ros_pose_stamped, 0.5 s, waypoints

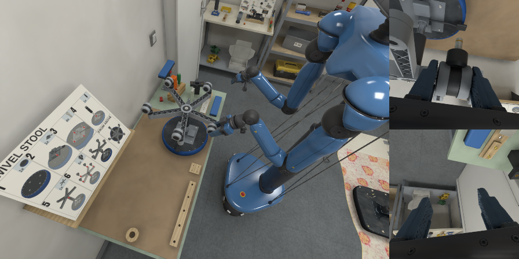R 366 -430 263, 23 -52 -82, 91 41 0, 72. L 477 109 341, 68 1 -73, 4 100 4, 50. Base. Camera 508 678 1129, 7 -57 -82, -97 -22 7
right_pose: {position: {x: 0.3661, y: -0.4297, z: 0.2627}, orientation: {x: 0.519, y: 0.801, z: -0.164, w: 0.251}}
right_gripper: {position: 0.0720}
left_pose: {position: {x: 0.4774, y: 0.1095, z: 0.3408}, orientation: {x: 0.027, y: 0.929, z: 0.014, w: 0.368}}
left_gripper: {position: 0.0504}
base: {forward: 0.0000, left: 0.0000, turn_left: 0.000}

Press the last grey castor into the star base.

right_pose: {position: {x: 0.3660, y: -0.4298, z: 0.2626}, orientation: {x: 0.519, y: 0.801, z: -0.164, w: 0.250}}
left_pose: {position: {x: 0.4585, y: 0.0339, z: 0.3836}, orientation: {x: -0.009, y: 0.928, z: 0.007, w: 0.371}}
left_gripper: {position: 0.0404}
base: {forward: -0.0001, left: 0.0000, turn_left: 0.000}
